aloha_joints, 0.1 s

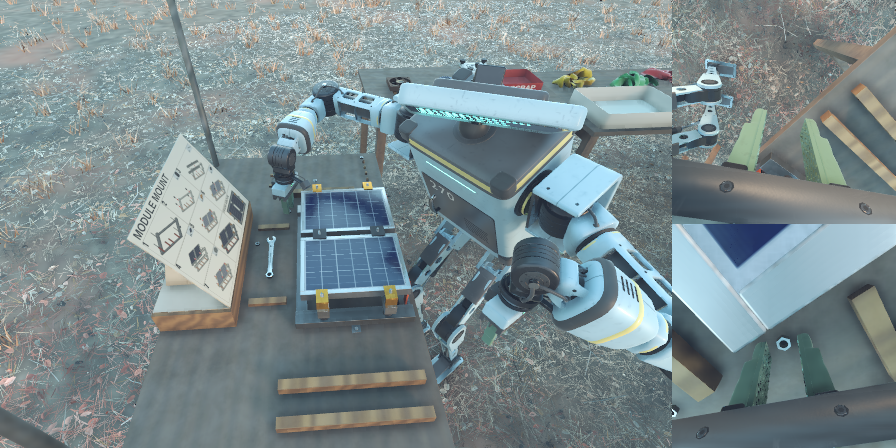R joints 119 77 -104 110 85 -77 -93, 439 -428 823, 0 0 -100, 80 60 0, 27. L joints 97 72 -46 132 100 -110 -31, 365 331 989, 1 0 -100, 100 1 1, 34. Torso joints 378. Base. Camera 840 460 1643, -41 -60 -69, -82 57 0
[1.693, 1.257, -0.812, 2.303, 1.742, -1.929, -0.533, 0.31, 2.084, 1.337, -1.813, 1.919, 1.489, -1.351, -1.627, 0.25, 0.378, 0.000, 0.000, 0.000]

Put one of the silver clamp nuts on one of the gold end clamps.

[1.693, 1.257, -0.812, 2.303, 1.742, -1.929, -0.533, 0.31, 2.061, 1.336, -1.817, 1.912, 1.479, -1.318, -1.631, 0.25, 0.378, 0.000, 0.000, 0.000]
